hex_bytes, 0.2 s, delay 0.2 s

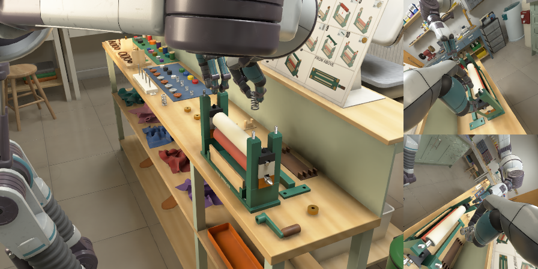R 116 396 960, 28 93 22, -59 -1 81, 4, tips 22 40 152, 24 74 154, 9 55 79. L 15 440 1147, 6 100 -7, -41 9 91, 40, tips 21 -29 153, 30 -89 154, 6 -90 154. Base. Camera 672, -2 47 88, 100 4 0

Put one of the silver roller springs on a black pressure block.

89769B9248597FF940FFF7F57CD8117F583680F800800800800800800800800800A89800800800800800800800800800800800800
